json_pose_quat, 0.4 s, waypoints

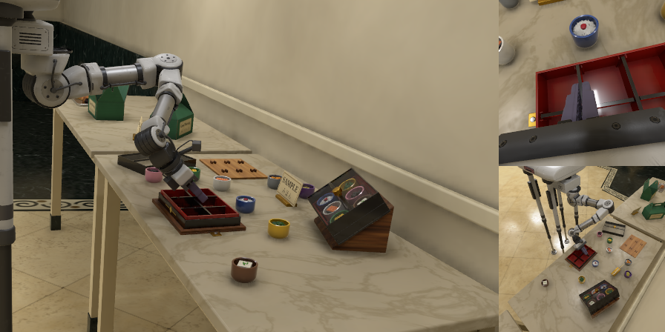R 614 -280 42, 71 -2 -71, -3 -100 0, 4. Base. Camera -16 -1669 543, 47 85 -25, 88 -46 11
{"arm": {"position": [0.614, -0.280, 0.042], "rotation": [0.005, 0.924, -0.013, 0.382], "gripper": 0.004}, "base": [0.000, 0.000, 0.000]}

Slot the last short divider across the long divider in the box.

{"arm": {"position": [0.614, -0.280, 0.036], "rotation": [0.006, 0.924, -0.013, 0.382], "gripper": 0.044}}
